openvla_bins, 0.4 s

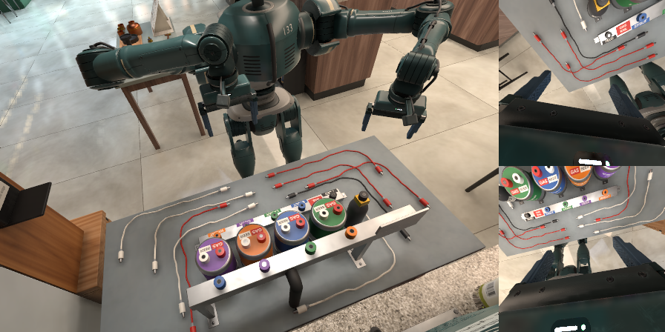R -44 -108 651, 10 64 76, -95 29 -11, 110. L 399 -105 722, 15 54 83, -92 -23 31, 110. Base. Camera 868, -10 -64 -76

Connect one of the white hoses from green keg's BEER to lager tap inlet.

128 128 128 128 128 128 255 132 150 161 152 196 192 227 128 128 128
